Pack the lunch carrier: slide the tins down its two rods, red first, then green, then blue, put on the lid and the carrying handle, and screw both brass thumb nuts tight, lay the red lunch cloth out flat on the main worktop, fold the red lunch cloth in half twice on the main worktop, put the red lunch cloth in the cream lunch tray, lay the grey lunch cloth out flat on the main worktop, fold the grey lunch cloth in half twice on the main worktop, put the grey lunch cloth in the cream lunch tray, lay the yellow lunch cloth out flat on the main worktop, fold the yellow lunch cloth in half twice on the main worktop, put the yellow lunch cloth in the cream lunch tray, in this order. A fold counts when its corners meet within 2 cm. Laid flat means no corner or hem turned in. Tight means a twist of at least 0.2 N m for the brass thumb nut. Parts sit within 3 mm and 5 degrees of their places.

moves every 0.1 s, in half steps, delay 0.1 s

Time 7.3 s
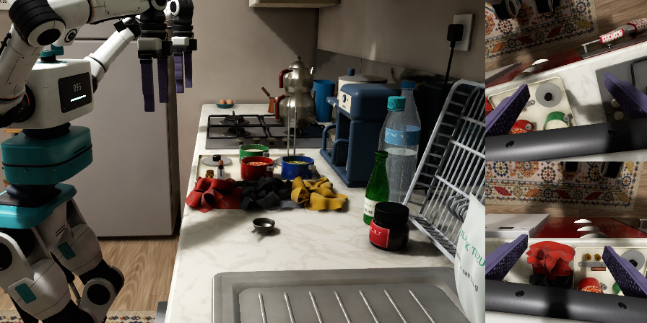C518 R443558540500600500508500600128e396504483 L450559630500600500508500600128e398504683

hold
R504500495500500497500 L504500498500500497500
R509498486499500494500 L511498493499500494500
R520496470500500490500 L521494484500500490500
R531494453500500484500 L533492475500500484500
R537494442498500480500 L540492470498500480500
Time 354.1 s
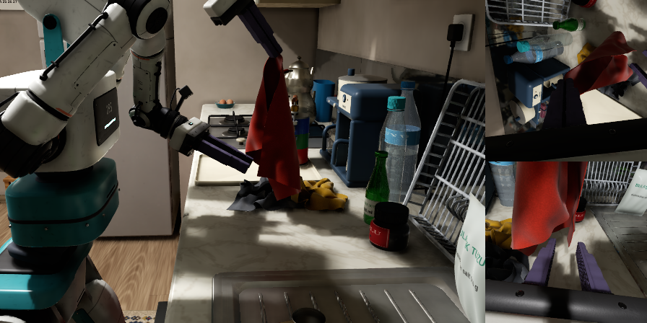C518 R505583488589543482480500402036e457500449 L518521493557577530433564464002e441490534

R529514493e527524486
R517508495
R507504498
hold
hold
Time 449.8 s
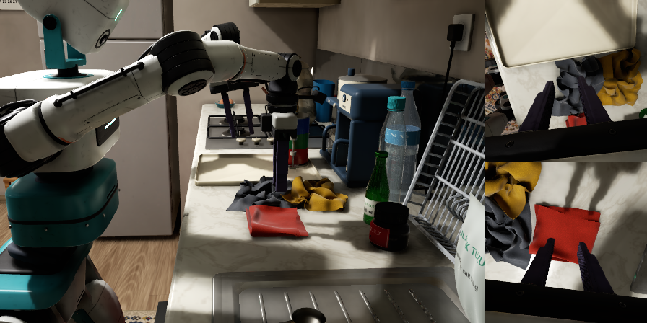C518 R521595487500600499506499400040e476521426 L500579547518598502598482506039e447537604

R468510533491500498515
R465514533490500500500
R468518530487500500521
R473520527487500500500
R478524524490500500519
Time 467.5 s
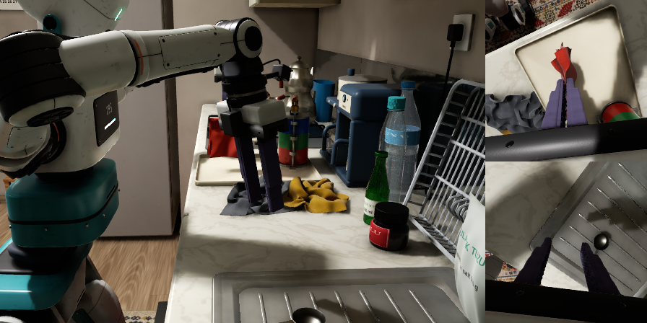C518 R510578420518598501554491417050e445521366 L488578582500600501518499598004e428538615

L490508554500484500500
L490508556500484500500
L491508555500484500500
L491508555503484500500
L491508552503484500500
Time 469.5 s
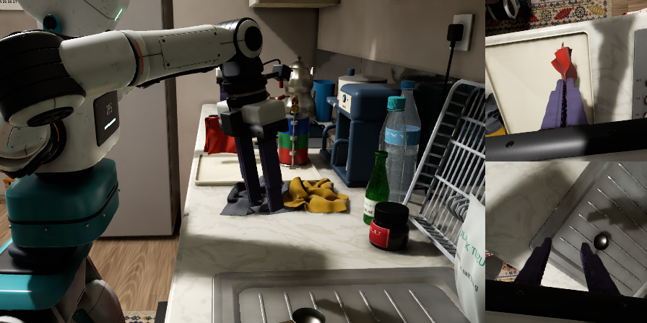C518 R510578420518598501554491417050e445521366 L484581606499600501494499600004e418544620

L498500512
L497500526503500500500
L495504537506500499500
L496508543507500501500
L495512537507500501500
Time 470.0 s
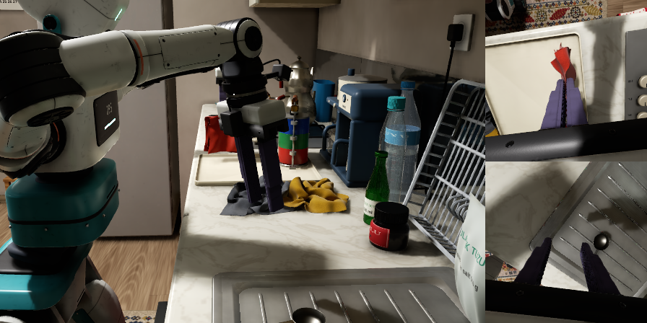C518 R510578420518598501554491417050e445521366 L483582612499600503494497600004e416545620

L497514529507500501500
L499516517510500500500
L499518507510500500500
L500526497513500500500
L500530490516500500500e494498501
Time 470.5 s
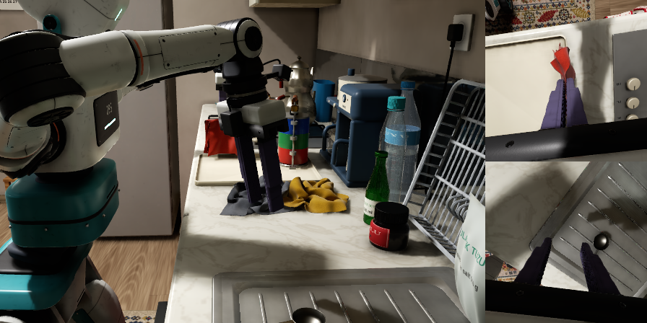C518 R510578420518598501554491417050e445521366 L483586618499599512494488599004e415546621

L501528486514500501500
L502522481513500500500
L500522477510500500500
L501520473510500500500
L503518471510500500500
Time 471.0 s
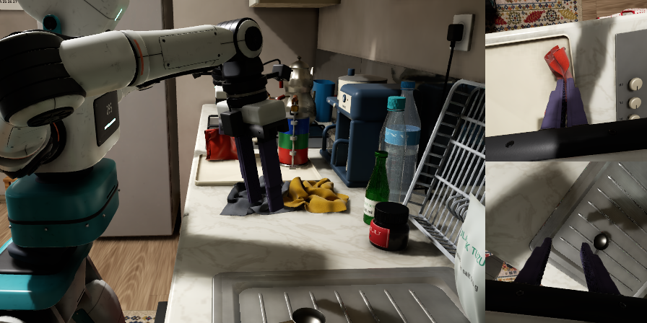C518 R510578420518598501554491417050e445521366 L483593613498597524494476597004e415546621

L501520473510500500500
L500522474509500502500
L502522476509500502500
L502522476507500501500
L502522476507500501500
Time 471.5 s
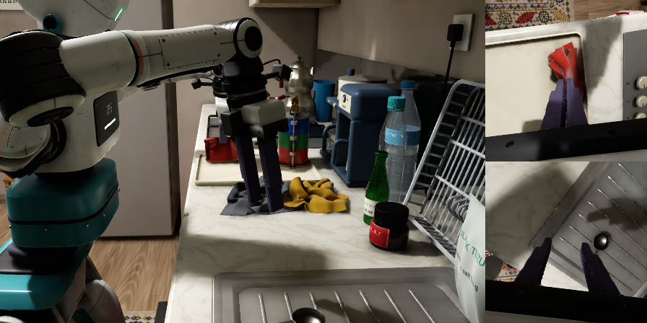C518 R510578420518598501554491417050e445521367 L484599605497594533494467594004e420546620

L500522477510500500500
L500524477510500500500
L500524477507500501500
L502524478507500501500
L500524477507500501500
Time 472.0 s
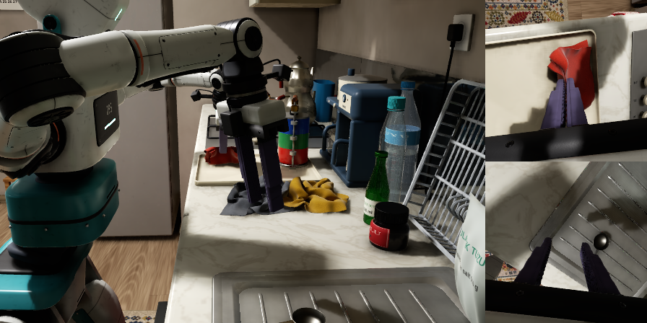C518 R510578420518598501554491417050e445521367 L484606599497591541494459591004e426546618

L502524476507500501500
L502524478507500501500
L502524478506502499500
L501520483
L500516487
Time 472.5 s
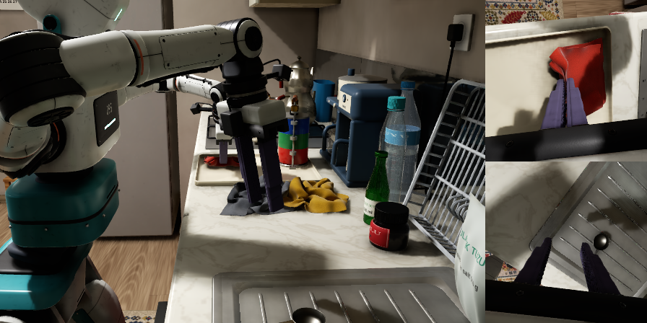C518 R510579420518598501554491417050e445521367 L484612593497588547495453588004e433547615

L499510494500500500500
hold
hold
L500500500500500500526
hold
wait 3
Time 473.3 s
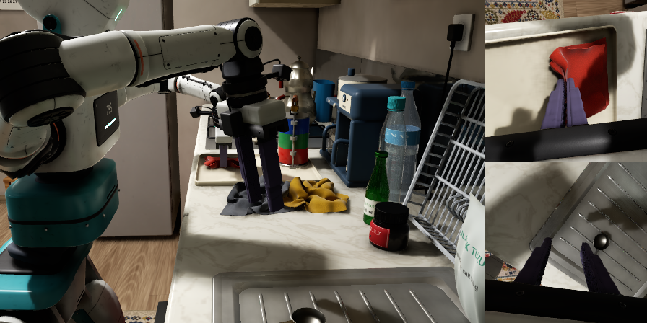C518 R510579420518598501554491417050e445521366 L484614592497588547495453588014e435548614

hold
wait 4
L500498500
L499492494
L500482490
L503472484e507480495
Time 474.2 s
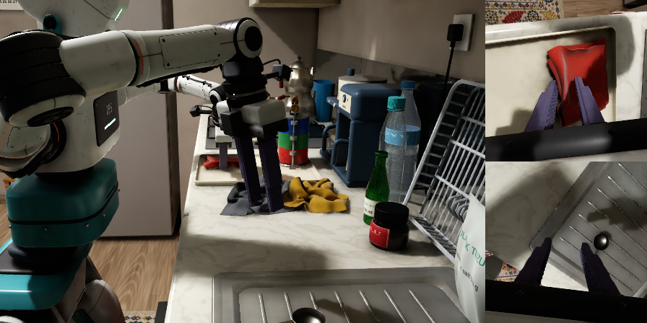C518 R510578420518598501554491417050e445521366 L484613591497588547495453588030e435548614

L502466481497498500505e509474492
L501462483494498501500e501470496
L500460484492500501508e493466499
L501460486490500500500e493476499
L503460487490500500500e492480501
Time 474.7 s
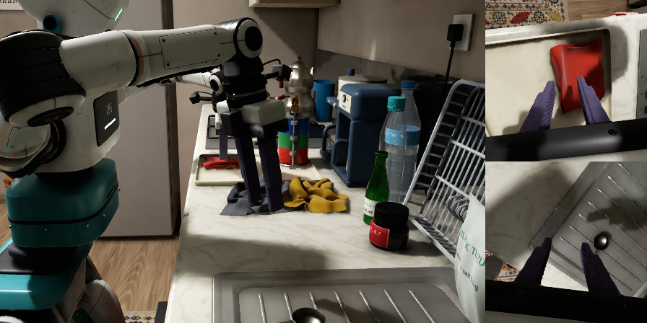C518 R510578420518598501554491417050e445521367 L485602587497590543495457590038e436541613

L500468490493500499500e490476500
L499476494496500499500e493482499
L500488497497500500500e498494499
L500496500499500502503e497494500
L500500500500500500500e500500500
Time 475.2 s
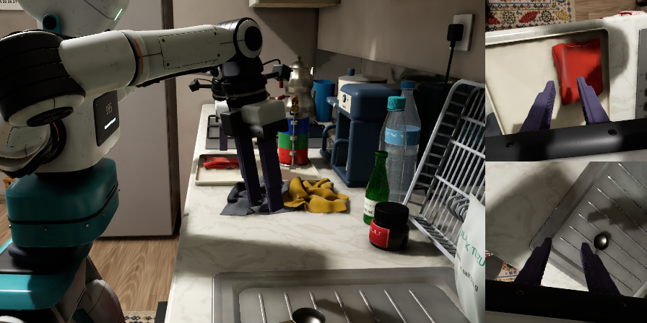C518 R510579420518598501554491417050e445521366 L485596585497593538495462592038e434536613

hold
hold
hold
hold
R497502513499496502500 L502494494497506503500
R492506529497488503500 L503488487495512503505
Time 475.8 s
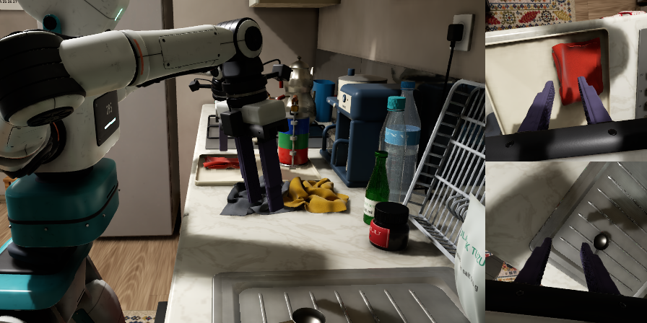C518 R510579420518598501555491417050e445521366 L485596585497593538495462592041e434536613

R488508544497482503500 L505480481493520505500
R484508554497478503500 L505476475489526507504
R483508559497474503500e523484529 L507472472489528507500
R483510559496474505500e522482530 L507474472489530507503
R484510554496474505500 L507476472490530510500
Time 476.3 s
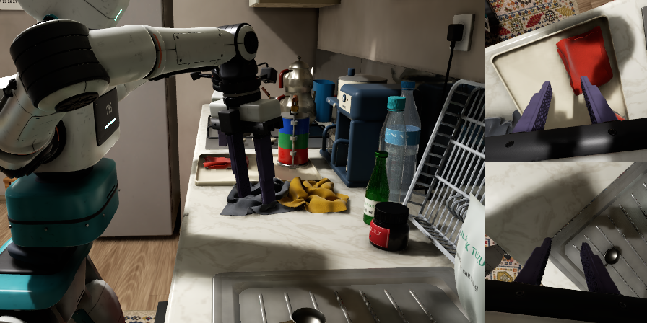C518 R506581433514599501570491429050e450518372 L486590578500595530518470594053e434534612

R484510554497474503500 L506478474490528510504
R486508553499476504500 L507482472489528507500
R484506551498476506500 L509484474489528507504
R487506548497476503500 L509488474489528507500e506488492
R486506546497476503500 L509492474491530505504
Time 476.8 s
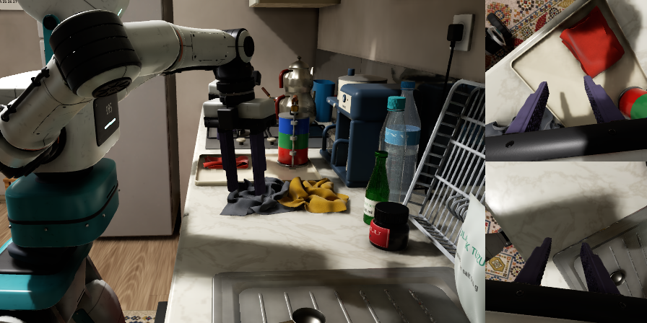C518 R502583448510600501585492449050e457515381 L488584571499598521545482588061e437532610

R485504544502478501500 L509494474493532502500
R488504544503480500497 L509494474497532500504
R488506544504482498500e511494522 L509496474498532499500
R488504544504484498496e509494520 L509496474497532497504
R487504541503482500500e510498519 L509496474496532499500
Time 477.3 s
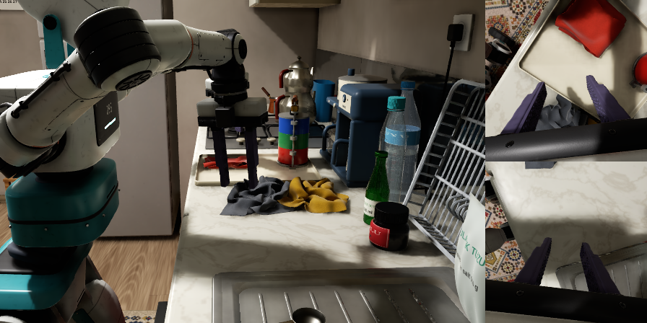C518 R498584460509600503594492466050e462514388 L491583564503599516570486571073e439531608

R488504540503482500500e512500520 L510496475496532499504
R490504541504482498500e510500519 L511496473497532497500
R488502540506482499497 L510498475497532497504
R488502537504484501500 L510498475496532499500
R489504535503484500500 L511498473496532499503
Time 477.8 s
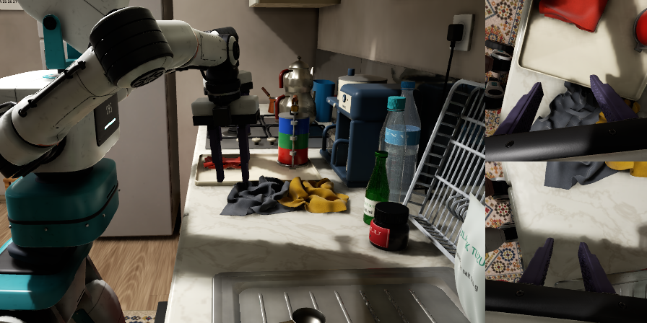C518 R495585471509599508598493482043e465514394 L493582556509599511588487546081e441531606

R491504536504482498500 L511498473497532497500
R489502535504482498500 L510498475497534497504
R489500532504482498500 L512498476497534497500
R492500529503484500497 L512500476496530499500
R494502523503486500500 L511500480496524499500
